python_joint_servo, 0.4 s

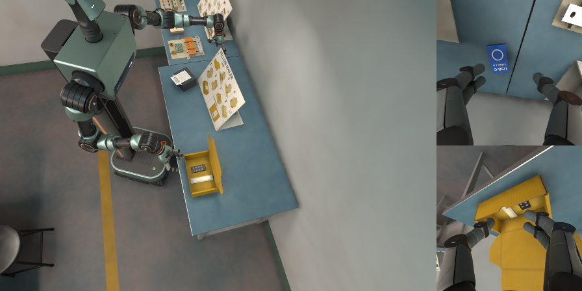R joints -15 9 130 6 -82 -85, 442 -260 949, 53 0 -85, 0 100 -1, 47, tips 0 -33 146, 12 32 147, -12 32 147. L joints 14 52 65 47 -80 -71, 462 639 913, 11 9 -99, -61 79 1, 79, tips 0 49 146, 12 -47 147, -12 -48 147. Torso joints 810. Base. Camera 658 -665 2167, -2 42 -91, 97 23 8
right.servo_j([-0.263, 0.148, 2.265, 0.098, -1.434, -1.481])
right.gripper.move(0.047)
right.move_thumb(0.000, -0.033, 0.146)
right.move_index(0.012, 0.032, 0.147)
right.move_middle(-0.012, 0.032, 0.147)
left.servo_j([0.240, 0.913, 1.134, 0.828, -1.401, -1.245])
left.gripper.move(0.079)
left.move_thumb(0.000, 0.049, 0.146)
left.move_index(0.012, -0.047, 0.147)
left.move_middle(-0.012, -0.048, 0.147)
torso.move(0.810)
base.move(0.000, 0.000, 0.000)

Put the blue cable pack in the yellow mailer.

right.servo_j([-0.263, 0.148, 2.265, 0.098, -1.435, -1.481])
right.move_index(0.012, 0.032, 0.146)
left.servo_j([0.264, 0.881, 1.103, 0.791, -1.394, -1.237])
left.move_thumb(0.000, 0.048, 0.146)
left.move_middle(-0.012, -0.047, 0.147)
base.move(0.000, 0.001, 0.000)
